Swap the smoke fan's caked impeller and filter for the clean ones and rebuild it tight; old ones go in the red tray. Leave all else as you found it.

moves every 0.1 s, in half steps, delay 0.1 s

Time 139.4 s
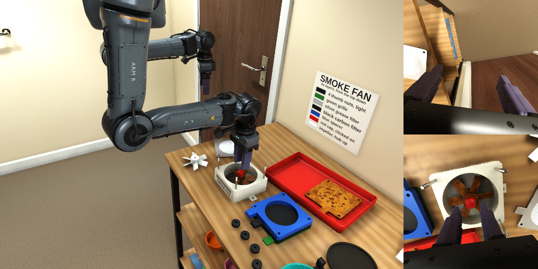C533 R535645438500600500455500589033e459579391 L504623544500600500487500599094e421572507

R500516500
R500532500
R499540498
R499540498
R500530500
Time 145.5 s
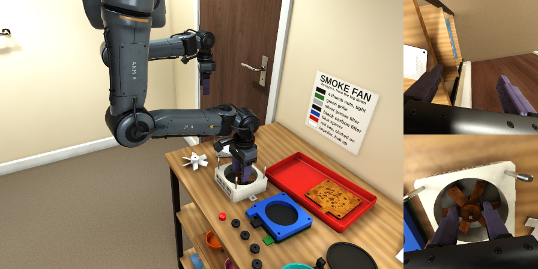C533 R535658438500600500455500589044e459579396 L504623544500600500487500599094e421571507

R500500500500500500462
hold
hold
hold
R500476500
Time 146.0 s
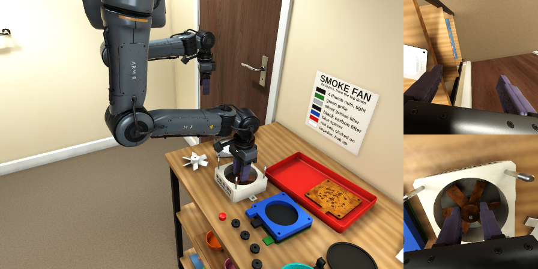C533 R535658438500600500454500589033e459579396 L504623544500600500487500599094e421571507

R500450500
R502430499
R507418501500498500500
R534416502500490500500
R561424502498482501500
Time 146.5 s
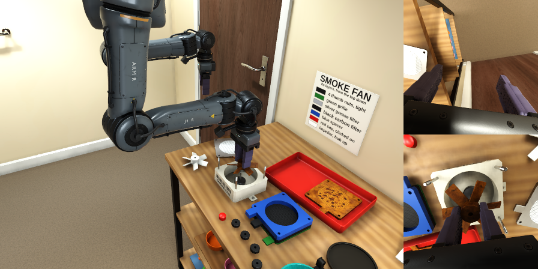C533 R536642438501600500453500588033e459579391 L504623544500600500487500599094e421571507

R588448505498476501500
R604478504500472500500
R608506504500470500500
R608530504500470500500
R607558502500470500500
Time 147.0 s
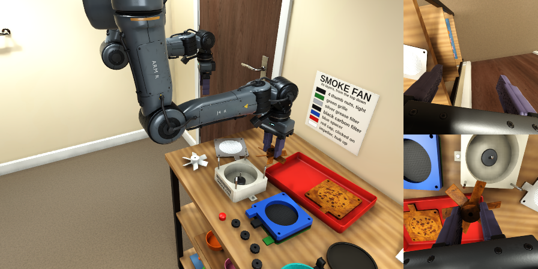C533 R562634439500600500433500574033e478580400 L504623544500600500487500599094e421571507

R601576503502472499500
R575572504501478497500
R546554503501486497500
R520532500499494498500
R505510497499498498500
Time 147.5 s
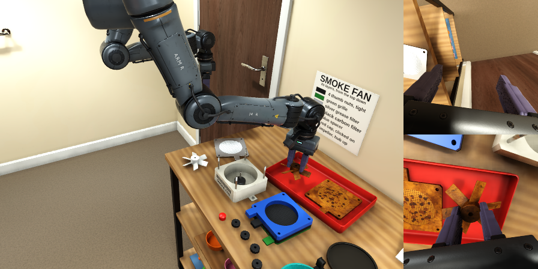C533 R582651440500600500419499559033e499575410 L504623544500600500487500599094e421571507

R499502498
hold
R500504500
R500520500
R501536497
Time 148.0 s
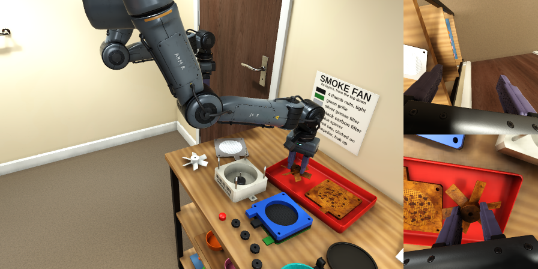C533 R583652440500600500419500558033e500575409 L504623544500600500487500599094e421571507

R501544497
R502542499
R500530500
R500516500500500500511
hold
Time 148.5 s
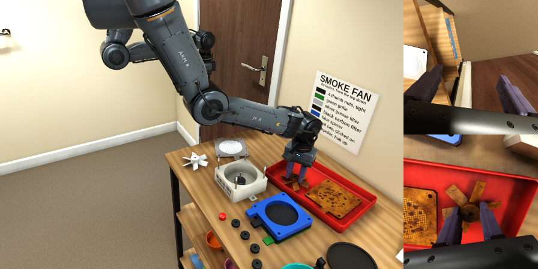C533 R583662440500600500419500558033e504573411 L504623544500600500487500599094e421571507

hold
hold
hold
hold
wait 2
R500474500
